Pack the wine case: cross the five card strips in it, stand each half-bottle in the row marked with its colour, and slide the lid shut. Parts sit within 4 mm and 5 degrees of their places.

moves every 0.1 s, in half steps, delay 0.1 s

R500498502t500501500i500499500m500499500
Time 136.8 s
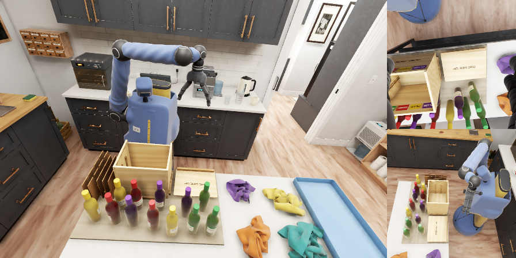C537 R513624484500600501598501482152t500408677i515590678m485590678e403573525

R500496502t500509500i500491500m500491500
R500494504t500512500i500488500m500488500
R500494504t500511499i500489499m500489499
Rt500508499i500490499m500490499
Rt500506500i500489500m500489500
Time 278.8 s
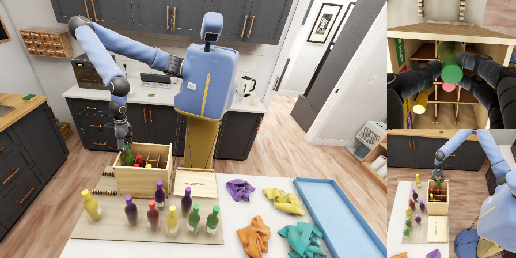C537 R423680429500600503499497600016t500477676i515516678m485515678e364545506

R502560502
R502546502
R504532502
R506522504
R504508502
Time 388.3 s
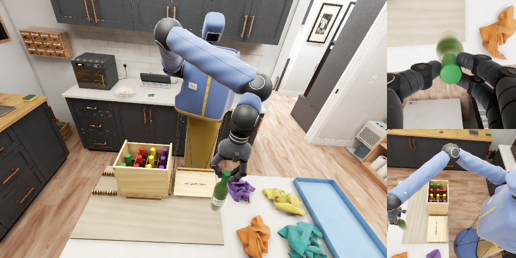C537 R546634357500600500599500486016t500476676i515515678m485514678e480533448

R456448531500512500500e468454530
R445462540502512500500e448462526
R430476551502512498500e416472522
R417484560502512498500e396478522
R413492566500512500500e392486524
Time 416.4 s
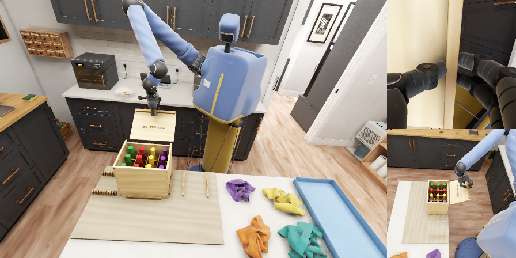C537 R451658500500588548499452588009t500484676i515515678m485516677e420518546

hold
hold
hold
hold
R502496498500500500500
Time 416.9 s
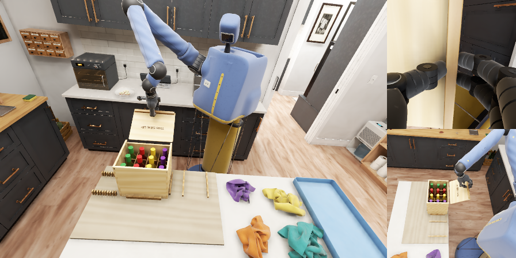C537 R450659500499588547499453588009t500484676i515515678m485516677e420518546

R500494494502500500500
R499494490504502500500
R499496488504502500500
R499496488504500500500
R499496490506500502500
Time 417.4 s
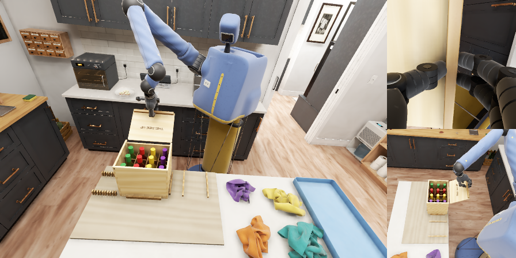C537 R449658499500587550500450587009t500484676i515515678m485516677e421518543

R501496490
R503496488
R503496490
R503496490e509500489
R503496488e513494487
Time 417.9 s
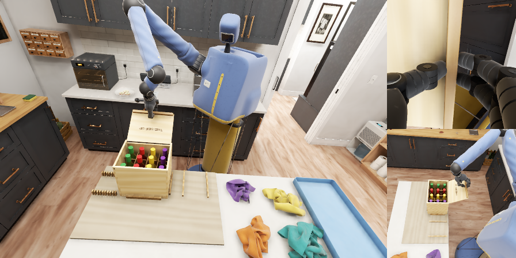C537 R449658496499585552501448585009t500484676i515515678m485516677e424519538

R505496486e515492487
R505496490e511496491
R504496500e498504498
hold
R504498500
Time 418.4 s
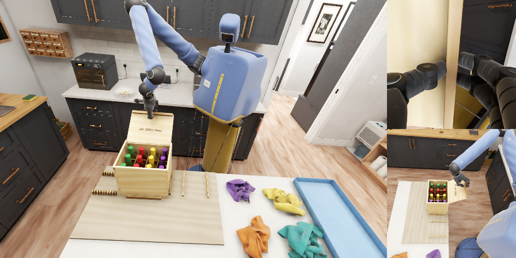C537 R449658494499585553501447585009t500484676i515515678m485516677e426517536

hold
hold
hold
R504496500
R504496506
R505496512i500477490
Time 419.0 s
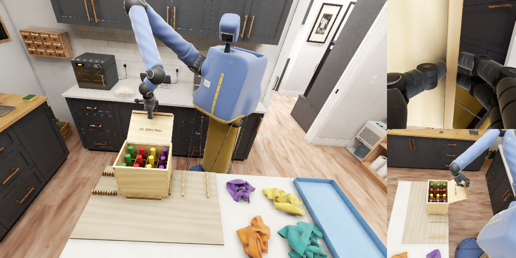C537 R449658494499585552501448585009t500484676i515515678m485516677e426517536

R505496514498498500500
R505496514
hold
R504498502
hold
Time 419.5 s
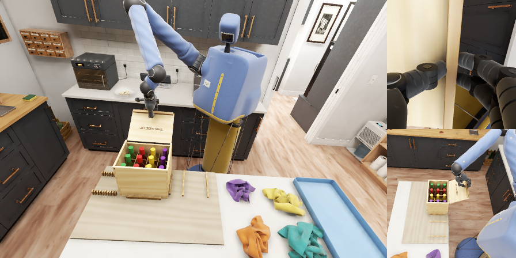C537 R449658497498585552500448586009t500484676i515515678m485516677e425517539

hold
R504496500
R504494502500500498500
R504494500
R502496494500502500500
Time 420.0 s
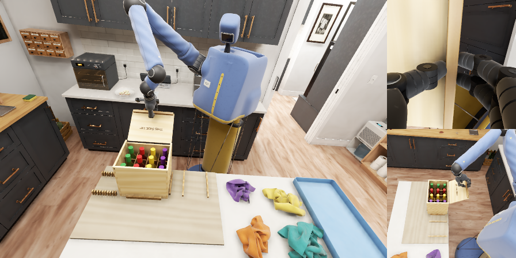C537 R449658497499585552499448585009t500484676i515515678m485516677e424517539

R505498490
R505498488
R505496488
R503496488
R503496490
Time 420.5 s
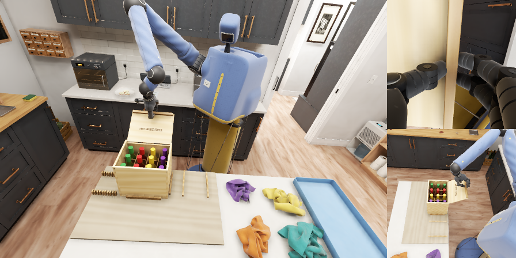C537 R449658495500585553500447585009t500484676i515515678m485516677e425517537

R505496492
hold
R504498500
hold
hold
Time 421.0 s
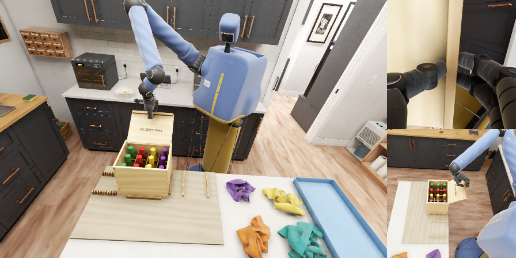C537 R449658494500585553500447585009t500484676i515515678m485516677e426518536

hold
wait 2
R504496500496500500500
R506496502494500502500
R506500504492500501500
R504502506490500499500
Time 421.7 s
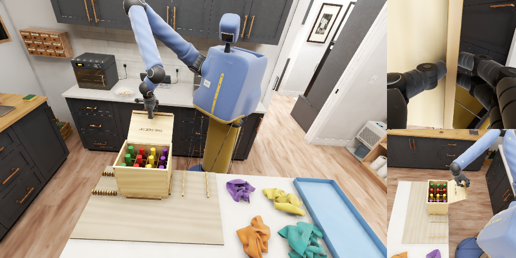C537 R449658494499586551500449586010t500484676i515515678m485516677e425517538

R501504508488500499500
R503508510488500501500
R503512510486500501500
R503516512484500501500
R503518514482500501500
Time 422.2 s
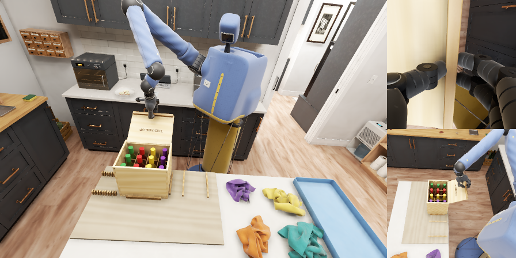C537 R449662497499591542500458591010t500483676i515515678m485516677e419519546

R503518514480500500500
R503518512482500499500
R503520512482500499500
R503522510482500501500
R505520510482500501500e458538549
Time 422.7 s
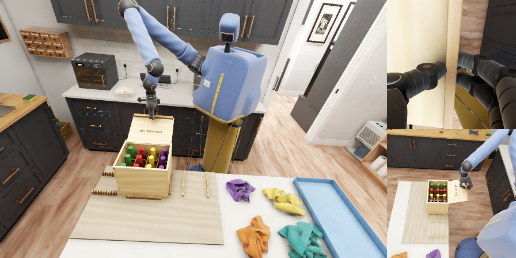C537 R449668500499596527500473596010t500483676i515515678m485516677e410523558

R503522508482500501500e452550553
R502522506482500499500e456550551
R504520506484500499500e464540545
R504516502486500501500
R506508500490500501500
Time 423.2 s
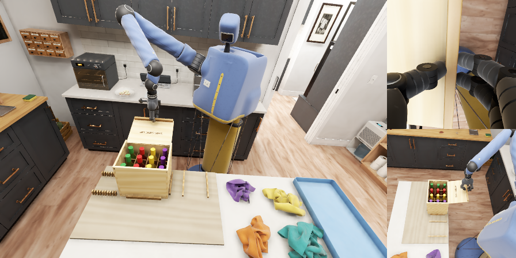C537 R449675502499599513500487599010t500483676i515515678m485516677e401533569

hold
hold
R502510498492500499500
R502526496488502499500
R503528482490502499500
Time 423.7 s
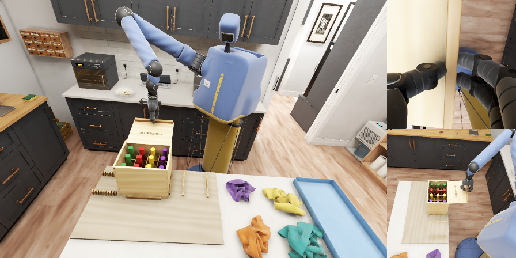C537 R449678502499600508500492600010t500483676i515515678m485516677e398536572

R503520464494500502500
R504514450496500502500
R504510442e505510460
R505506438e512506453
R505502432
